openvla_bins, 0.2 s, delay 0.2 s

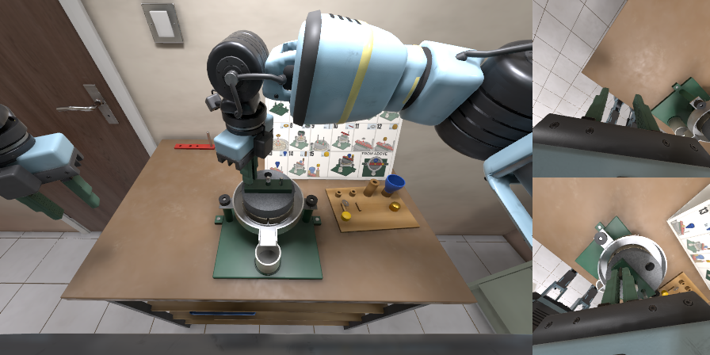R -35 -3 402, -1 68 73, 50 -63 59, 7. L -335 49 331, 0 68 73, 90 -32 30, 44. Base. Head 0 47. Camera 477, 0 -68 -73

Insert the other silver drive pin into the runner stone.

128 129 129 128 128 128 9 128 128 128 128 128 128 102 128 128 128 128 128
